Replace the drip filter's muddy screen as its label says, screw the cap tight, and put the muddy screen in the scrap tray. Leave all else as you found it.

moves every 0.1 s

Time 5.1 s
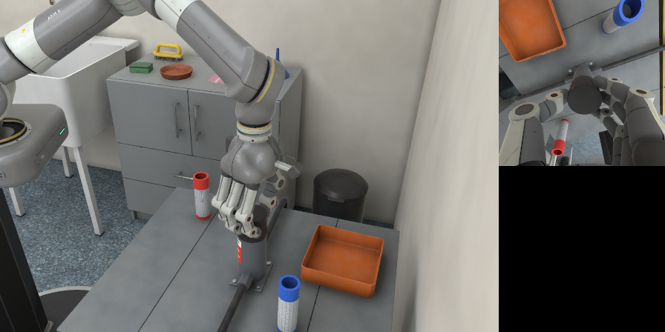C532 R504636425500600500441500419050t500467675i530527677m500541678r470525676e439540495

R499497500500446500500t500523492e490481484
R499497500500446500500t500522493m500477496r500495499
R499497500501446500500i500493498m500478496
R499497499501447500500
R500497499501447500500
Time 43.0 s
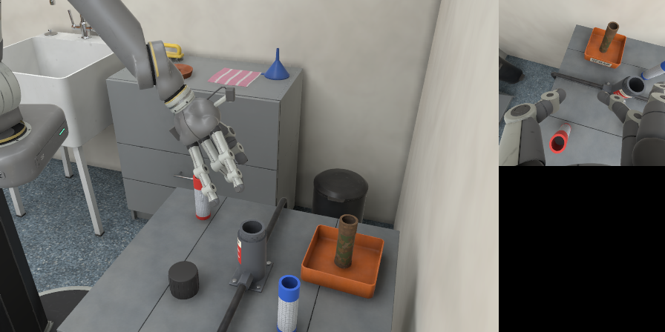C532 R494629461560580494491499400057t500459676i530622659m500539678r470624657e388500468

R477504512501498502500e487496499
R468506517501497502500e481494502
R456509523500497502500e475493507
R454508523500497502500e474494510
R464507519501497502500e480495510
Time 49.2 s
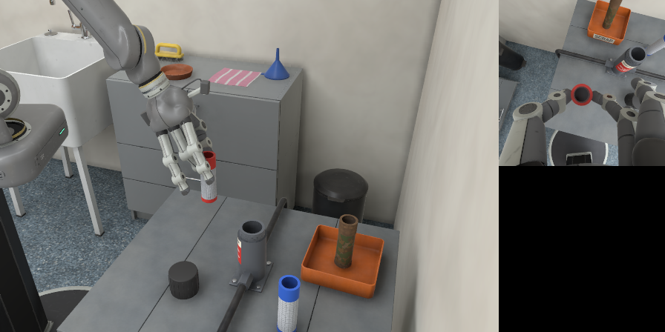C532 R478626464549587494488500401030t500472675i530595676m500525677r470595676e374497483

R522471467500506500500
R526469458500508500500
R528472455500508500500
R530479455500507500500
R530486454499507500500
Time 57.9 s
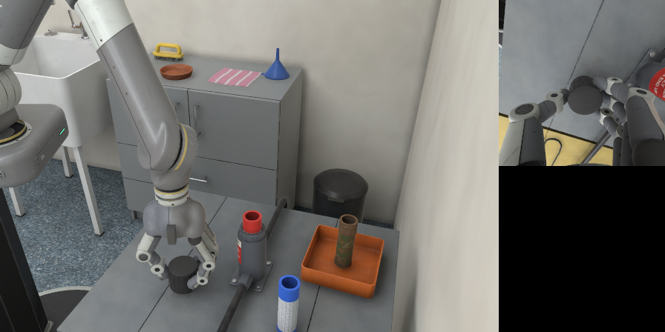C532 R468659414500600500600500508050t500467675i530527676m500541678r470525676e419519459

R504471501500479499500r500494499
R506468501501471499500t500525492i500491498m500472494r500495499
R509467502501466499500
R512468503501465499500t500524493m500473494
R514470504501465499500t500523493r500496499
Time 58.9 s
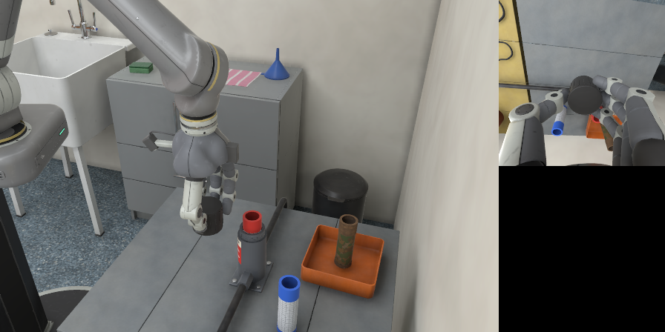C532 R484626418501600504521496598051t500467675i530527677m500541679r470525676e405510456

R524477507500464500500m500476494e509506498
R527481508500464500500e511508496
R528487507500465500500
R530495508500465500500
R528504508500468500500
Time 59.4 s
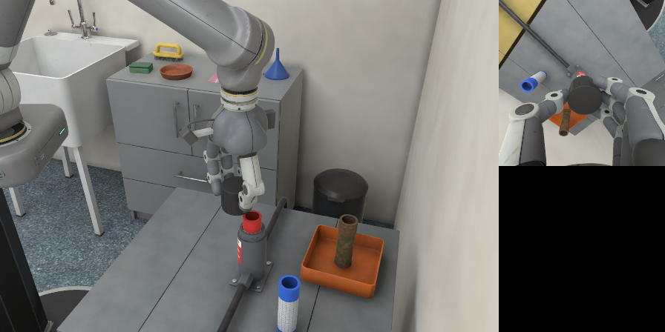C532 R499619422498600504454496589051t500467675i530527677m500541679r470525676e412515453

R522510507500472500500
R514510504500480500500
R507506502500490499500
R502502501500496499500
hold
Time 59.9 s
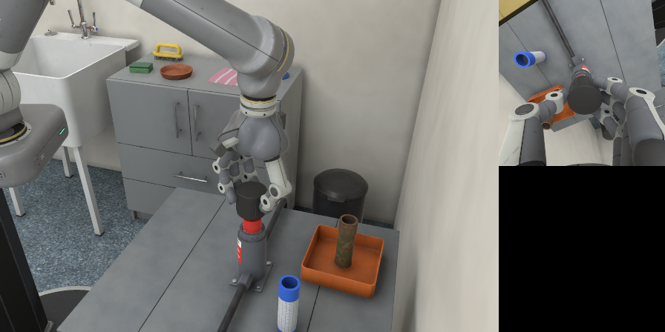C532 R504622424497600503433496574051t500467675i530527677m500541679r470525676e418520451

hold
hold
R500503499
R500507499500501500500
R500513500
R500517500
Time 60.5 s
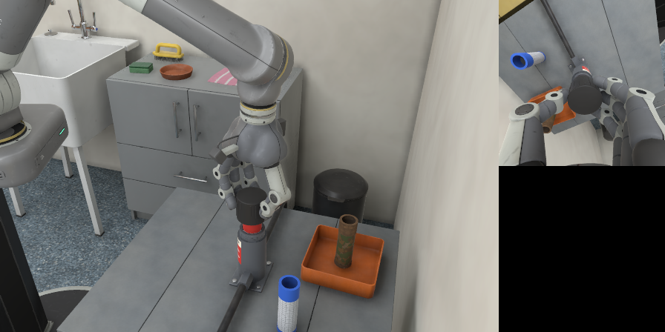C532 R504627423497600503433496574051t500467675i530527677m500541679r470525676e419521450

R500518500
R500516500
R500512501
R500508500
R500504500
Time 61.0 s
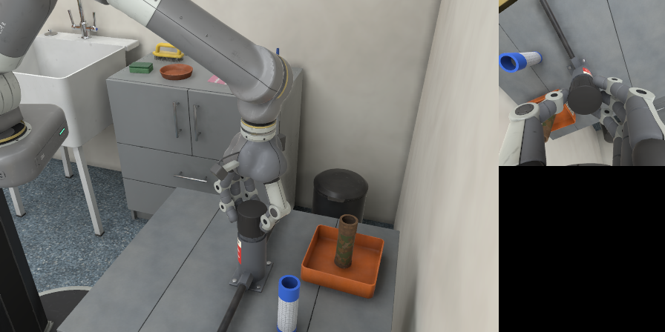C532 R505633423497600503433496574051t500467675i530527677m500541679r470525676e421524449

R499502500500502500500
R498502500500515500500m500475494
R498502500500530500500
R497502500500542500500
R497502500499549500500
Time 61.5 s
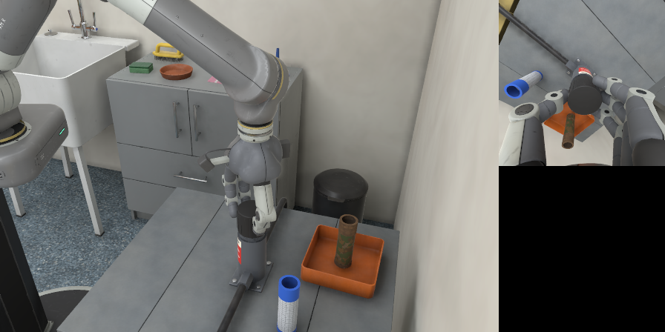C532 R504633423499600504477496597051t500467675i530527676m500540679r470525676e421523451

R497502501499551500500
R497502501499552500500t500521494m500474494r500497500
R497502502499552501500
R497502502499552501500
R498502502499552501500
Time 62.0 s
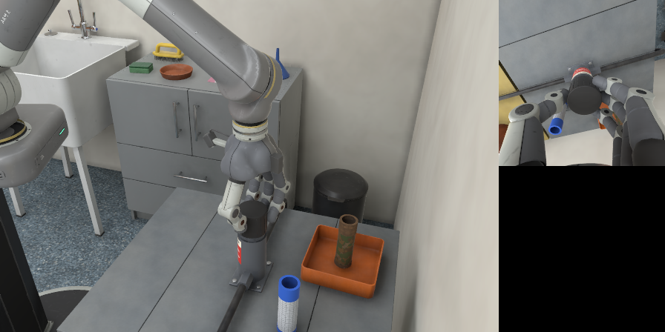C532 R503634423501600501569498572051t500466675i530527676m500540678r470525676e422521459

R498502503499552502500
R499502503499553502500
R499502503499554501500t500520494i500495499m500475494r500499499
R500502503500554501500
R500502503500554501500
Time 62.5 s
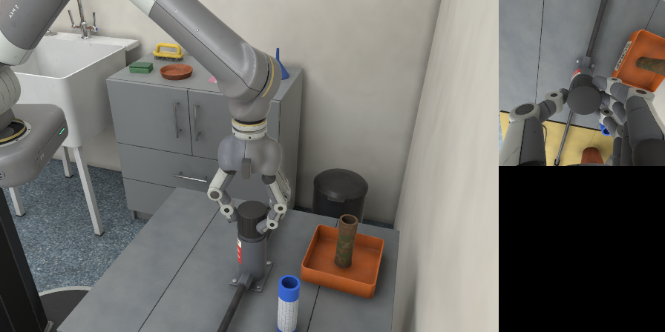C532 R503634424501600500598499479051t500466675i530526676m500540678r470525676e425522468

R501502503500555501500e510507520
R501502502500555501500
R501502502500555501500
R502501501500555500500
R502501501500554500500
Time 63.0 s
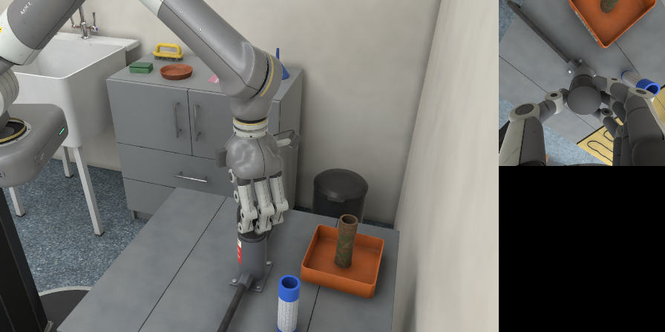C532 R503634425501600499531499405051t500466675i530526676m500540678r470525676e429525478

R502501501501554501500
R502502500501554500500e512516519
R502501499500554500500
R502501499500554500500
R502501498501554500500
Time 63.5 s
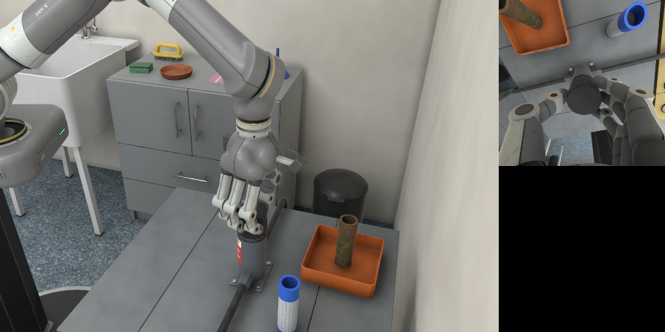C532 R504634425500600500434500425051t500466675i530526676m500540678r470525676e435533488

R501501498501554500500
R501502498500554500500
R500501498500554500500
R500501497500554499500
R499501497500554499500
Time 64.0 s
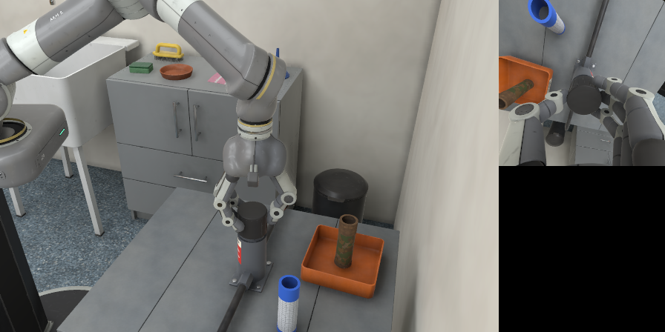C532 R505634424500600500402500520051t500466676i530526676m500540678r470525676e441543496

R499501498500554500500e511526514
R499501498500549500500
R498501498500541499500
R498501499500527499500
R499501499500511500500
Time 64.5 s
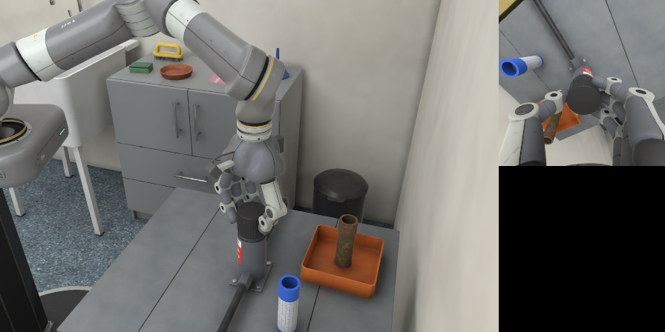C532 R504634424500600500440500580051t500466676i530526676m500540678r470525676e445554502

Ri500497500r500499501
hold
Rt500520494m500477494
Rt500510498i500498500m500489498
Rt500499500i500500499m500500501r500500499
Rt500498500i500502500m500501500r500502499
Rt500497500i500503500m500503500r500504500
Rt500497499i500504500m500504499r500505500
Rt500492500i500513501m500508500r500515501
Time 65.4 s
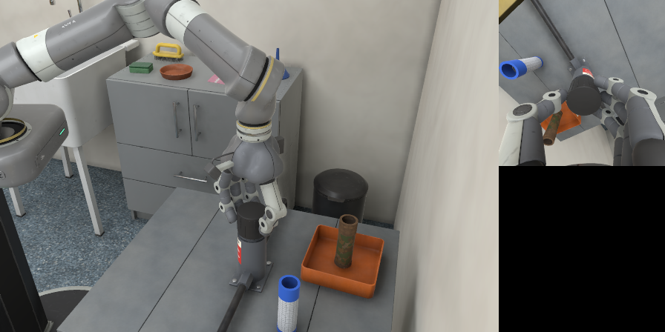C532 R504635424500600500441500580059t500462676i530530677m500544678r470529676e445555502

Rt500490500i500515501m500508500r500520501
Ri500513501m500504500r500515501
Rm500498500r500507501
Rm500496500
R500499500500491500500i500502500
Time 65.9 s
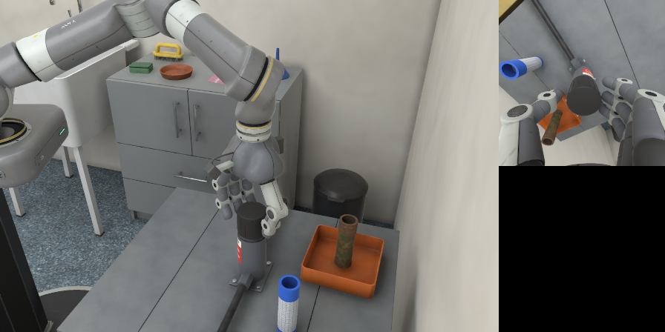C532 R504635424500600500439500579071t500453676i530544678m500547678r470545678e445555502

R500499501500476500500
R500499501500462500500
R500499501500453500500
R501499501500448500500
R501499501500446500500
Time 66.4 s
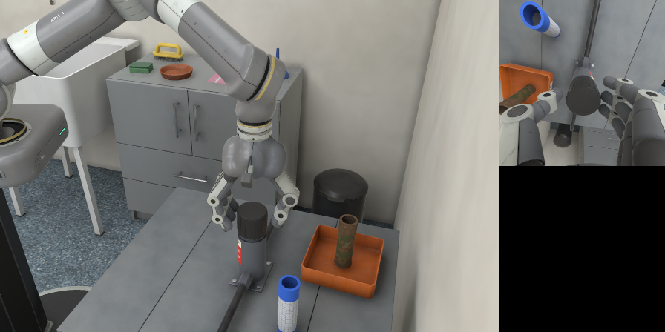C532 R504634424500600500400500508070t500453676i530545678m500546678r470545678e441544497

R500500502500446500500
R499500502500447500500e491482487
R499500502500447500500
R499500501500446500500
R499499501500446500500
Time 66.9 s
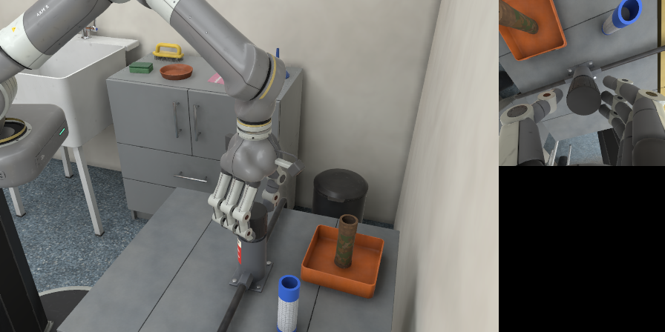C532 R504634425500600500443500418070t500453676i530545678m500546678r470545678e435534488

R498499501500447500500
R498500500501447500500
R499500500501447500500
R499500499500446500500
R498500500500446500500e492491485
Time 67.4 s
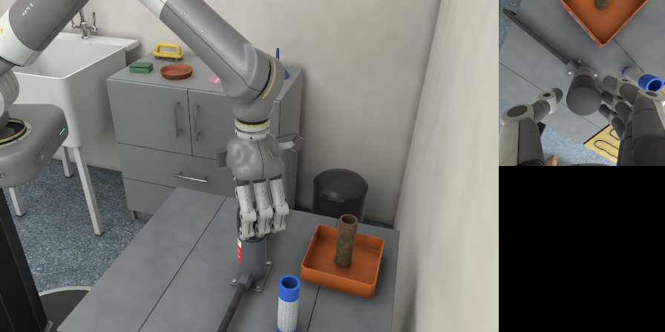C532 R503634425500600500542500409070t500453676i530545678m500546678r470545678e430526478

R498499499500447500500
R499500498500447500500
R499500498500446500500
R499500499500446500500
R499499499500447500500
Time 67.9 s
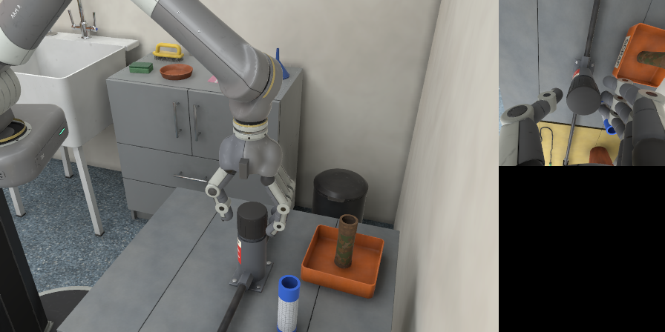C532 R503634424500600500600500491070t500453676i530545678m500546678r470545678e425522469

R500500498501447501500
R501500498501447501500
R501500498500446500500e496499488
R501500499500446499500
R501500500500446500500
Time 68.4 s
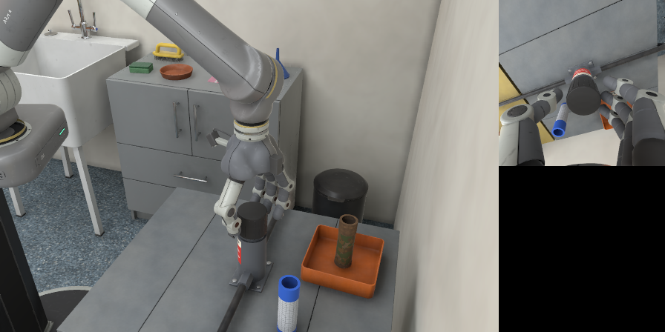C532 R503634424500600500558500581070t500453676i530545678m500546678r470545678e423521460

R501500499500447500500
R501500499500447500500
R501500500500446500500
R502500500500446500500
R502500500500452500500
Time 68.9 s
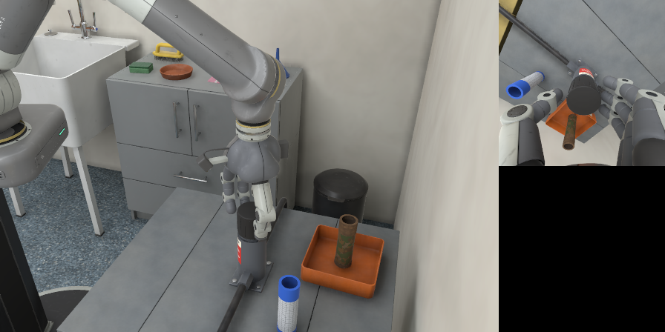C532 R504634423500600500460500592070t500453676i530545678m500546678r470545678e420522452

R501500501500460500500t500501500i500499500r500499500
R500500501501473500500t500509500i500491500m500491499r500491500
R500500501501489500500t500512500i500488500m500488499r500488500
R500500500500498500500t500512500i500488500m500488500r500488500
Rt500501500i500501500m500499500r500501500
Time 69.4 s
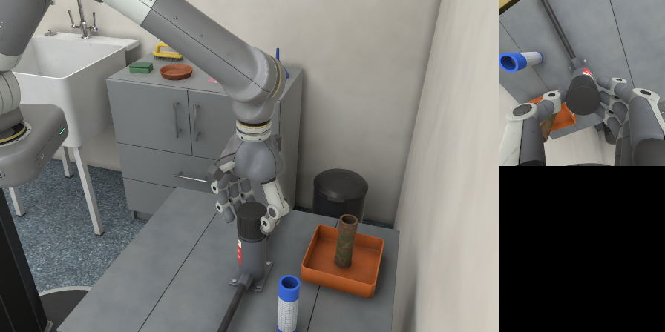C532 R504634424500600500433500574054t500462676i530534678m500539678r470534678e419522449

Rt500508498i500500499m500496499r500499499
Rt500519494i500495498m500489497r500494498
Rt500526491i500488497m500485496r500488497
Rt500522492i500490498m500484497r500491498
Rt500526491i500488498m500476495r500489498
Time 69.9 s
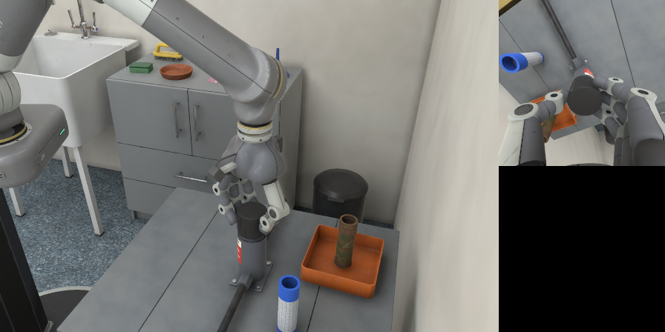C532 R504635423500600500433500574051t500467674i530527676m500541678r470527676e419522449

Rm500474495r500490498
Rt500526491i500492499
Rr500492498
hold
R499499501500510500500
R499499501500524500500
R498500501499538500500
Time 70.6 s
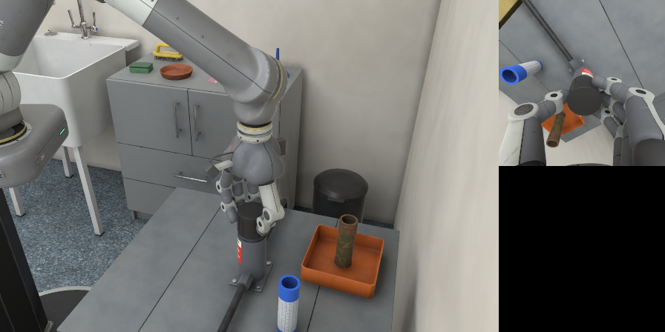C532 R504635423499600501453499588050t500467675i530526676m500540678r470526676e420522450

R498500501499549500500
R498500501499553499500e504497517
R498500501499554499500
R498500501500555500500
R499500502500555500500
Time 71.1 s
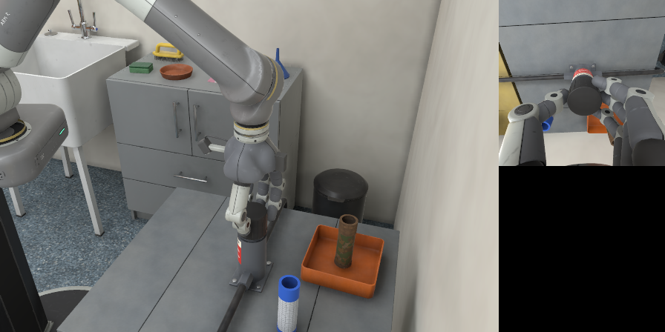C532 R503635423500600501551499586050t500467675i530526676m500540678r470526676e422521457

R499500502499554500500
R499499502499554501500
R500500502500554501500
R500500502499554500500e507503520
R500499502499554500500
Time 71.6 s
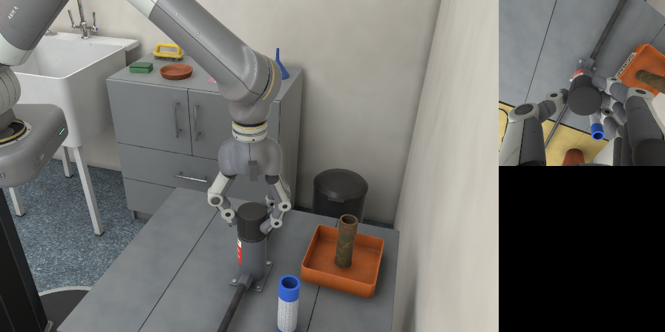C532 R503635424501600500600499499050t500467675i530526676m500540678r470526676e425522466

R501500502500554501500
R501500501500554501500
R501499501500553501500
R501499501500554501500
R501500500500554501500
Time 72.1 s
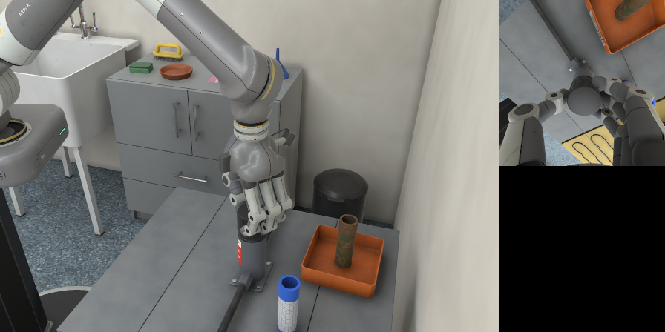C532 R503635425500600500550500413050t500467675i530526676m500540678r470526676e428525475

R501500500500554501500e510511520
R501499500500554500500
R501499499500554500500
R501499499500554500500
R501499499501554500500
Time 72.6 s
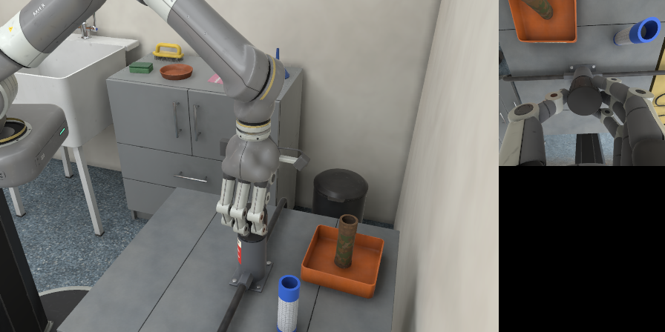C532 R504635425500600499450500413050t500467675i530526676m500540678r470526676e434531486

R500499498501554500500
R500499498500554500500
R500499498500554500500e511521517
R499499498501553500500
R499499498500553500500
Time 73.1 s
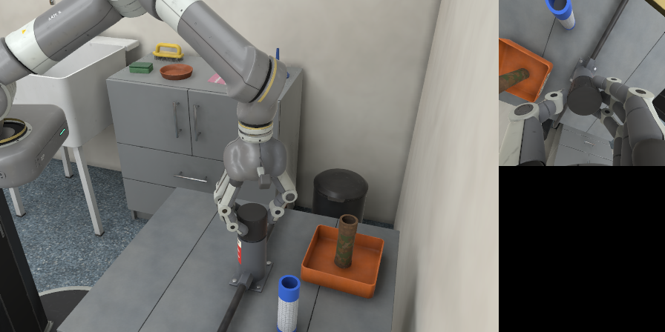C532 R505635424499600500400499499050t500466675i530526676m500540678r470526676e440542495

R499499498500554500500
R498499499500554499500
R498499499500549499500
R498499500500541500500t500526492i500493498
R499499500500527500500
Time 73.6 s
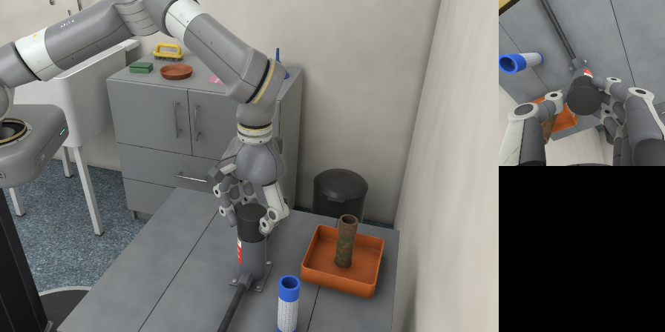C532 R504636423499600500437499578050t500466675i530526676m500540678r470526676e445553501

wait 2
Rt500524492m500478495r500493498
R499499501500500500500t500511497i500497499m500489498r500497499
Rt500499500i500501500m500500501r500501500
Rt500499500i500502500m500502500r500502500
Rt500498500i500503500m500503500r500503500
Rt500497500i500504500m500504500r500504500
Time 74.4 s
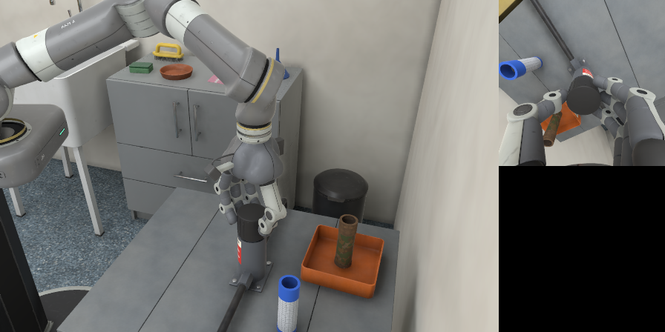C532 R504635424500600500441499580056t500463675i530528676m500543679r470528676e445554501

R500500500t500492500i500514501m500508500r500512501
Rt500488500i500516501r500515501
Rt500491500i500513501m500503499r500513501
Ri500507501m500498499r500508501
hold
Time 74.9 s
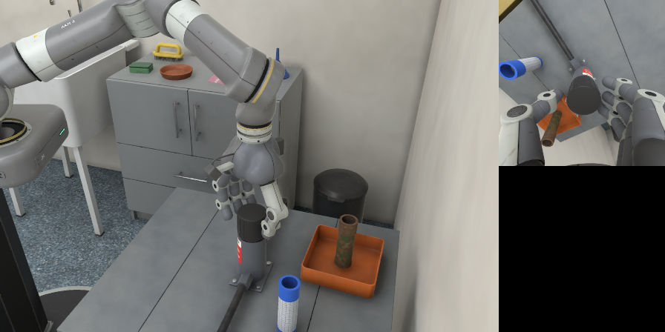C532 R504635424500600500441499580071t500453675i530544678m500547678r470544678e445554501

R500500500500491500500
R500500500500476500500i500501500
R500499501500462500500m500499500
R500499501500453500500e493481492
R501500501500448500500
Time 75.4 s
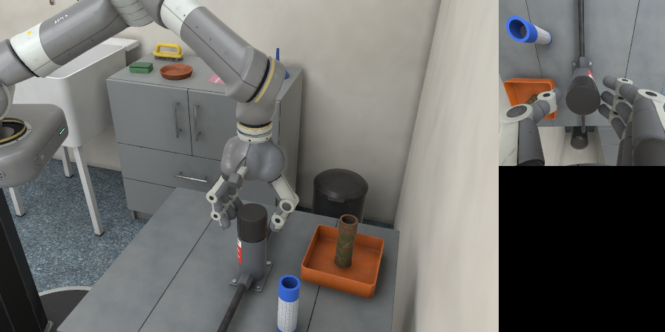C532 R504635424500600500404500529070t500452675i530545678m500546678r470545678e443548498

R501500502500446500500
R500499502500446499500
R499499501500446499500
R499500501500446500500
R499500501500447501500
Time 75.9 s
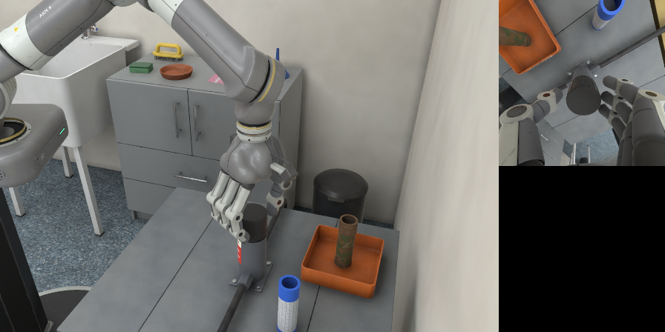C532 R504636425500600500427500432070t500452675i530545678m500546678r470545678e437536490

R499500501500447500500
R498499501500446500500
R498499500500447500500
R499499500501447500500e492490484
R498500500501446500500
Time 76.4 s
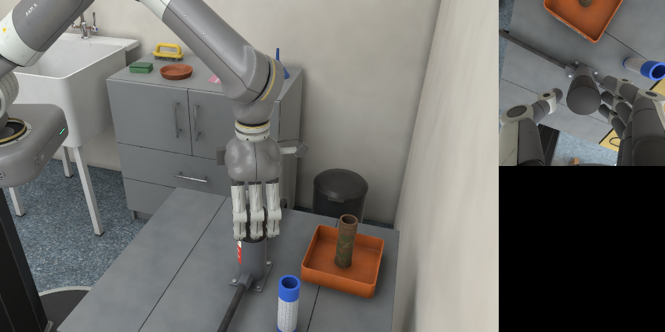C532 R503635425500600500522500402070t500452675i530545678m500546678r470545678e431528480

R498500500500446500500
R499499499500447500500
R499500499500447500500
R499500498500446500500
R498500498500447500500
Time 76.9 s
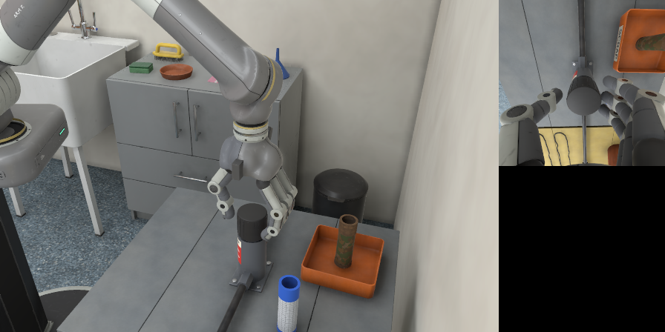C532 R503635425500600500595500470070t500452675i530545678m500546678r470545678e427523471

R499500498500447500500
R500500499500446501500
R501500499500446500500
R501500498501447500500
R501500498500447500500e497500487
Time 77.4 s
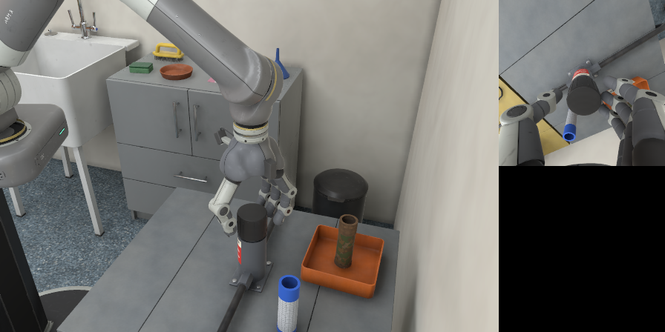C532 R503635424500600500574500567070t500452675i530545678m500546678r470545678e423522461

R501500499500446500500
R501500500500446500500
R501500499500446500500
R502500499500447500500
R502500500500447500500
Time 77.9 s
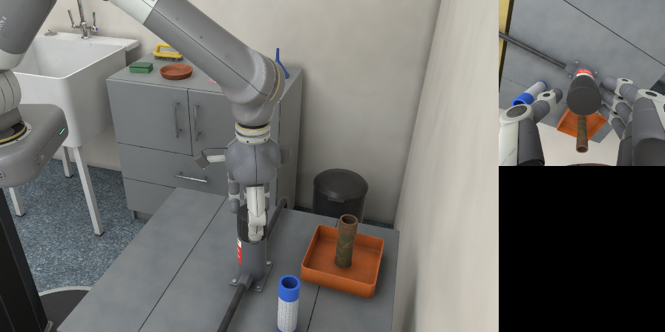C532 R504635423500600500479500598070t500452675i530545678m500546678r470545678e421522453

R501500501500451500500
R501500501500460500500t500501500i500499500r500499500
R501500501500474500500t500509500i500491500m500491500r500491500
R500500500500489500500t500512500i500488500m500488500r500488500
Rt500512500i500488500m500488500r500488500
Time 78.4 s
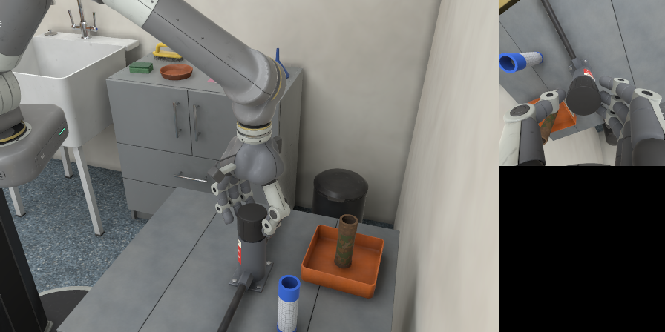C532 R504635424500600500433500574057t500460676i530537678m500540678r470536678e419522449

Rt500511500i500488500m500501500r500488500
Rt500502500i500499500m500498500r500499500
Rt500512497i500497499m500491499r500497499
Rt500521493i500493497m500483497r500493497
Rt500526490i500489496m500481495r500489496
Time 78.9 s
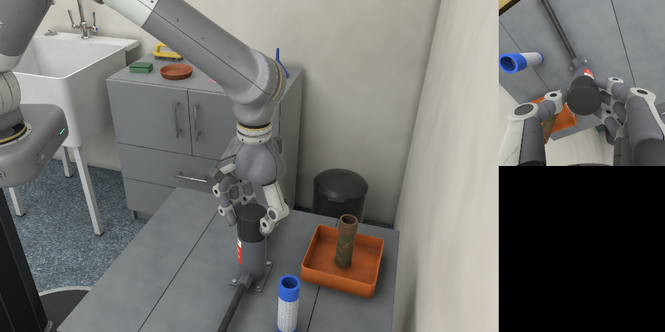C532 R504635423500600500433500574052t500466675i530527676m500541678r470527676e419522448

Rt500525491
Rt500528491i500490498m500475495r500490498
R499499501t500527491i500491498
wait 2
R499499501500509500500
R499499501500524500500
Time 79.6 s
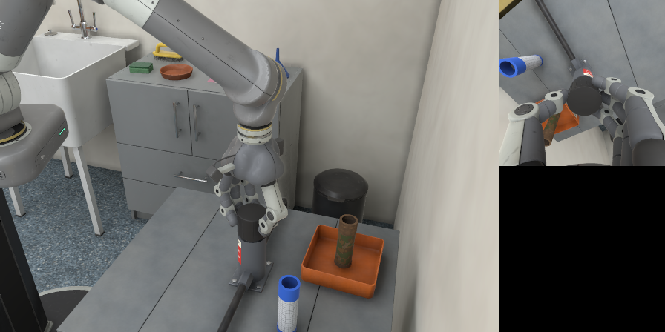C532 R504636423500600500441500581051t500466675i530525676m500541678r470526676e420523449

R498500500500538500500
R498500501500548500500e504498516
R498499501499553500500
R498499501499555500500
R498500501500555500500
